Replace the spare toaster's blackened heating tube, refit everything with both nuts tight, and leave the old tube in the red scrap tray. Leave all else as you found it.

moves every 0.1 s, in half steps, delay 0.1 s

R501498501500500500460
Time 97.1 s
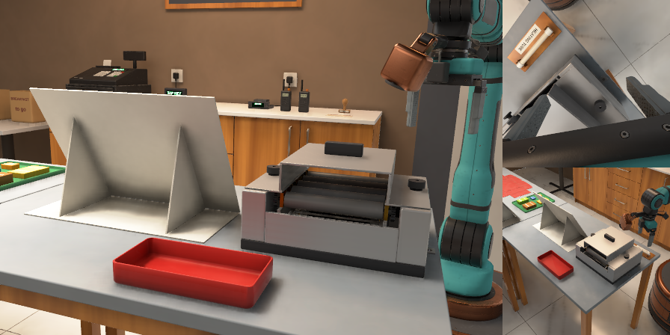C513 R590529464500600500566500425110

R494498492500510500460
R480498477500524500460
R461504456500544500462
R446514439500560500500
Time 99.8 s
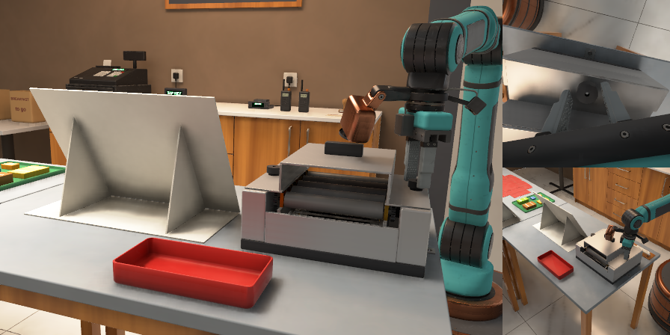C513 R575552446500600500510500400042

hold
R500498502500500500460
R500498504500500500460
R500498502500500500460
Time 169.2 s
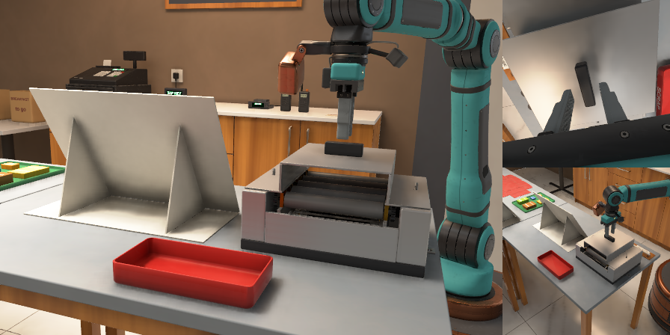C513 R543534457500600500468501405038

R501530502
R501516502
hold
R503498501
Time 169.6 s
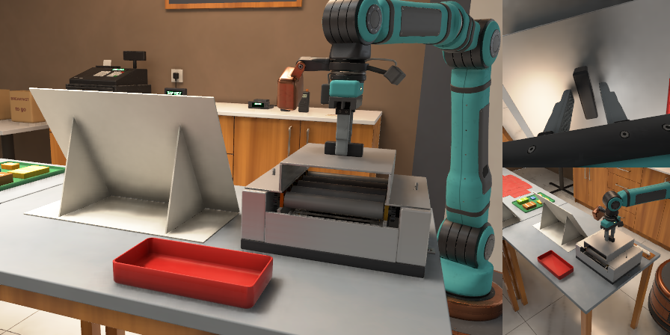C513 R543540457500600500468501405038

R503498501498500501462
hold
hold
hold
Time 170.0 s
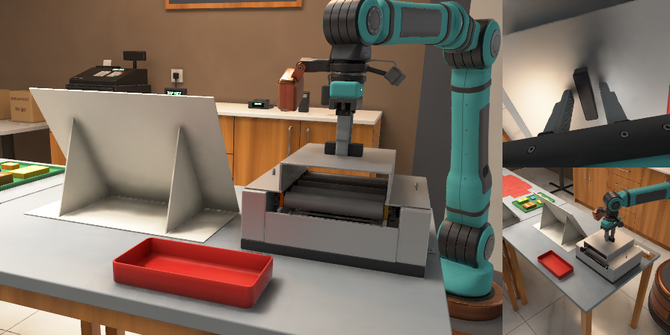C513 R543541457500600500468500405036

hold
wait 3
R501484502
R501470502
R501446502
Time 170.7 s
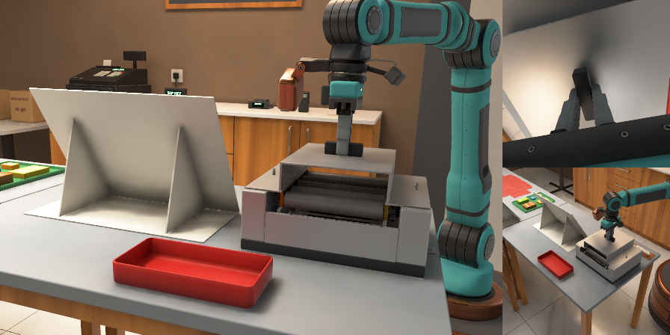C513 R543540457500600500468500405018

R501426502
R499398504
R498382511
R489382531
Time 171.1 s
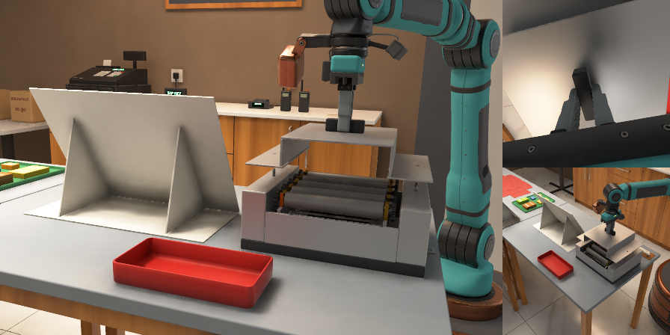C513 R543527457500600500468500405018

R478400554
R465442584
R458480605
R453506617
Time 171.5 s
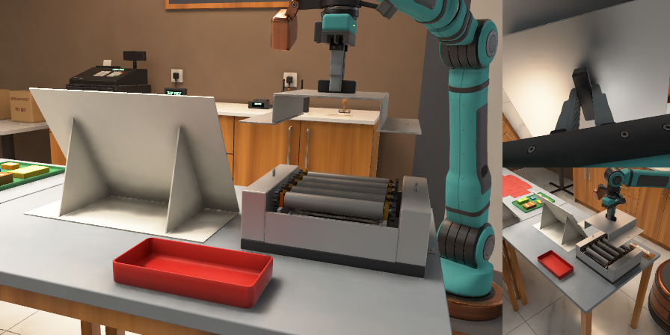C513 R539512468500600500468500405018

R450510622
R450512622
R450512622
R450512620
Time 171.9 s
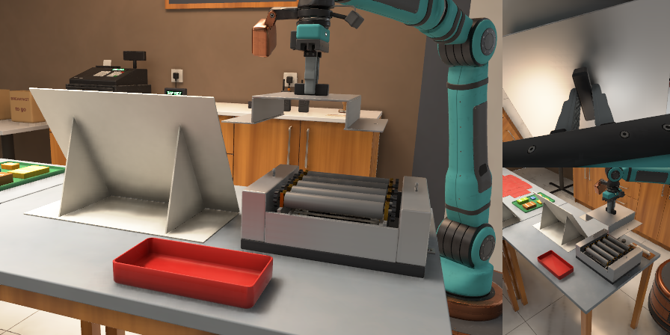C513 R530515489501600499468499405018

R447512619
R442514615
R434514611
R426514605
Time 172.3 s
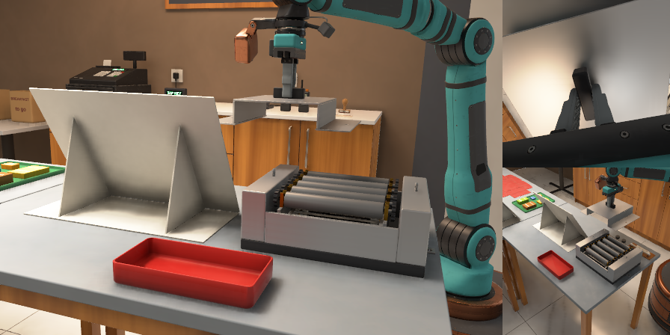C513 R520518510500600499468499405018

R417514600
R410516591
R403514583
R396516573
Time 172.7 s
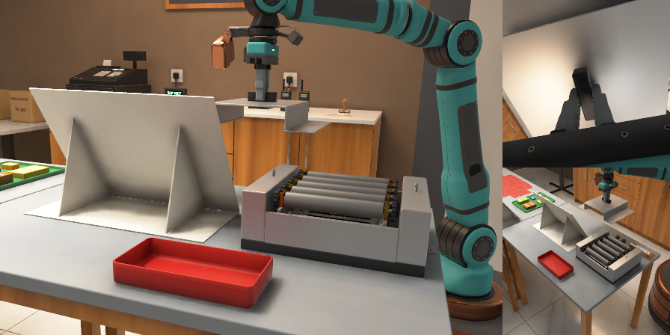C513 R504522527500600499468499405018

R390514562
R385514554
R380514545
R377514537
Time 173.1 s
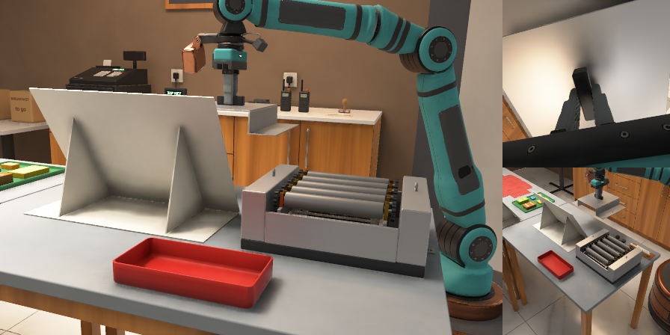C513 R484525538500600499468500405018

R376514532
R377512529
R377512529
R377512529
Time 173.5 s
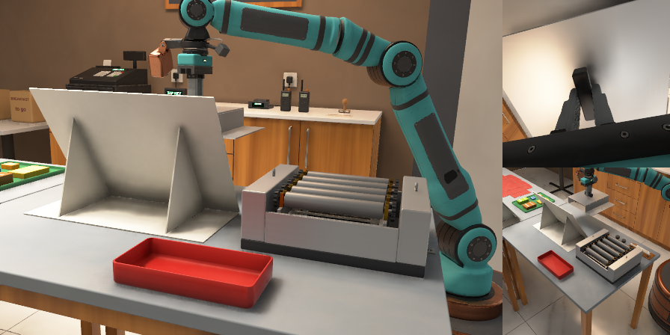C513 R462529544500600500468500405018

R378516527
R383524527
R395540525
R424570519
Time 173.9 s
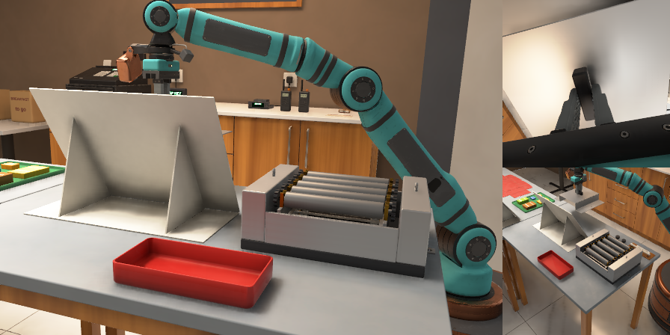C513 R439533549500600500468500405018

R456598509
R485614505
R496616501
R501604502
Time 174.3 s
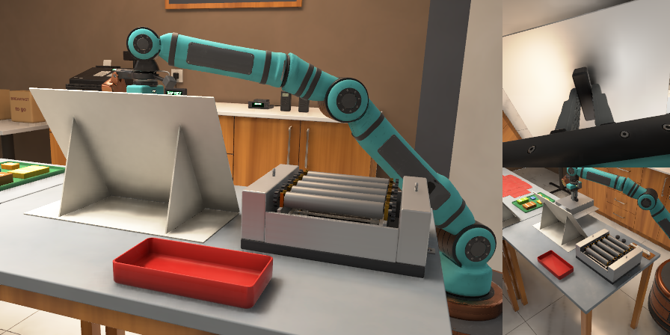C513 R431549551500600500468500405018

R502584499
R504552501
R504528501
R504508501
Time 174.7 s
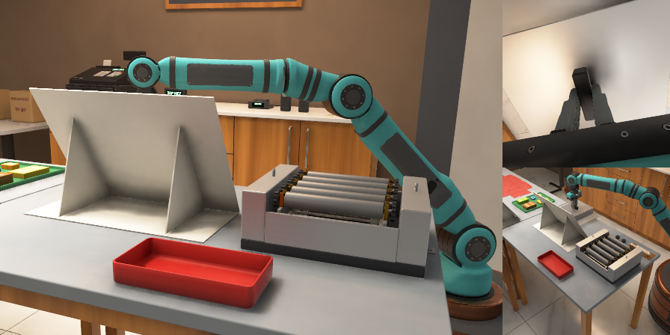C513 R430567551500600500468500405018

hold
hold
hold
hold
R504498499500500500520
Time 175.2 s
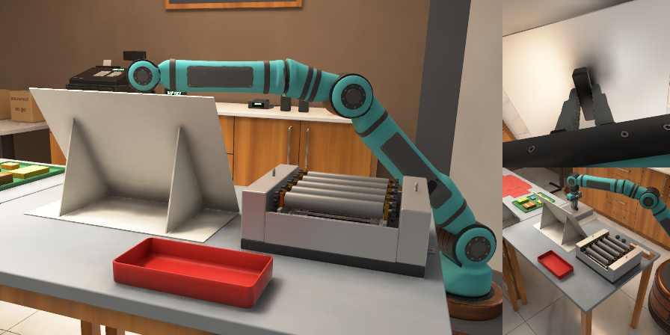C513 R430568551500600500468500405018

hold
hold
hold
hold
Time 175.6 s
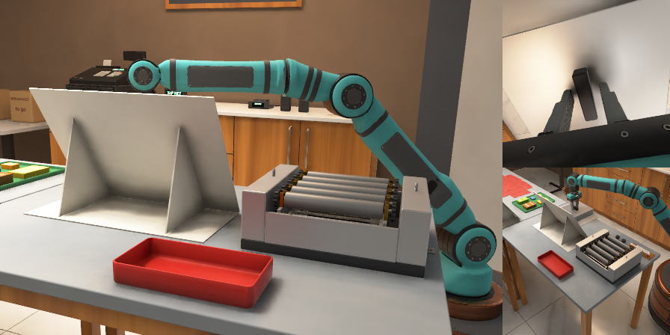C513 R430568551500600500468500405038

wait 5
R504496499
hold
hold
R504468501
R508440497
